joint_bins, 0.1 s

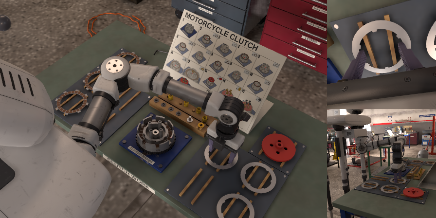R joints -27 101 92 105 81 85 102, 684 -215 17, 1 0 -100, 1 -100 0, 66. Torso joints 574. Base. Camera 34 -474 1026, 51 40 -76, 62 -79 0

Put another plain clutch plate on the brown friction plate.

128 129 127 128 127 129 128 158 128 128 128 128
